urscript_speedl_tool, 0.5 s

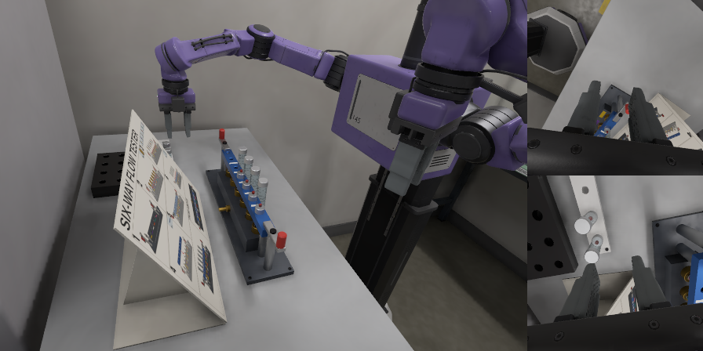R -211 374 803, 1 100 0, 94 -1 34, 40. L 222 207 357, 0 100 0, -73 0 -68, 36. Base. Camera 534, 5 53 85, 100 -10 0

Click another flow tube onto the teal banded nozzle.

speedl(in_tool([0.050, -0.035, 0.042, 0.00, 0.00, 0.00]), a=5) # right
rq_move(145) # right
speedl(in_tool([0.000, 0.000, 0.000, 0.00, 0.00, 0.00]), a=5) # left
rq_move(158) # left
set_base([0.000, 0.000, 0.000])
